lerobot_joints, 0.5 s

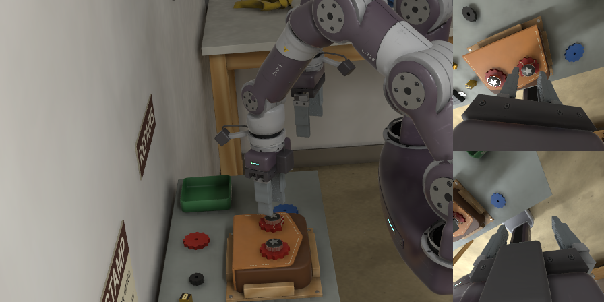R joints 35 -4 19 131 -1 33 -16, 259 -330 173, 0 -1 -100, -32 -95 1, 94. L joints -45 28 19 94 0 39 -165, 350 -105 111, 0 0 -100, -50 -87 0, 39. Torso joints 717. Base. Camera 333 1141 857, 7 -89 -45, -100 -3 -9
{"right_j1.pos": 34.9, "right_j2.pos": -4.3, "right_j3.pos": 19.1, "right_j4.pos": 131.4, "right_j5.pos": -0.7, "right_j6.pos": 33.3, "right_j7.pos": -15.5, "right_grip.pos": 100, "left_j1.pos": -45.3, "left_j2.pos": 27.8, "left_j3.pos": 19.3, "left_j4.pos": 93.9, "left_j5.pos": 0.2, "left_j6.pos": 39.0, "left_j7.pos": -164.7, "left_grip.pos": 42, "t1.pos": 716.7, "forward.pos": 0.0, "left.pos": 0.0, "turn_left.pos": 0.0}

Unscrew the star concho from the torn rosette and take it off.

{"right_j1.pos": 34.9, "right_j2.pos": -4.4, "right_j3.pos": 19.1, "right_j4.pos": 131.5, "right_j5.pos": -0.7, "right_j6.pos": 33.3, "right_j7.pos": -15.5, "right_grip.pos": 100, "left_j1.pos": -45.2, "left_j2.pos": 30.2, "left_j3.pos": 21.3, "left_j4.pos": 93.8, "left_j5.pos": 0.2, "left_j6.pos": 34.6, "left_j7.pos": -164.8, "left_grip.pos": 42, "t1.pos": 716.8, "forward.pos": -0.2, "left.pos": 0.0, "turn_left.pos": 0.0}
